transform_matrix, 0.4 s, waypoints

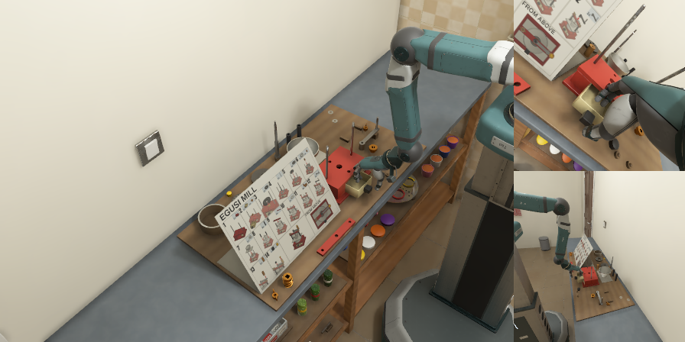R 97 -408 77, 1 -3 -100, 4 -100 4, 56, tips 15 12 125, 24 82 126, 6 82 125. Base. Camera 1180 177 1378, -49 -51 -71, -66 75 -8
matrix: 0.999 0.038 0.013 0.097 0.038 -0.999 -0.035 -0.408 0.012 0.035 -0.999 0.077; gripper: 0.056; thumb: 0.015 0.012 0.125; index: 0.024 0.082 0.126; middle: 0.006 0.082 0.125
base: 0.000 0.000 0.000

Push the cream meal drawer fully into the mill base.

matrix: 0.999 0.037 0.029 0.098 0.044 -0.936 -0.350 -0.404 0.015 0.351 -0.936 0.078; gripper: 0.060; thumb: 0.015 0.009 0.124; index: 0.024 0.084 0.126; middle: 0.006 0.084 0.125
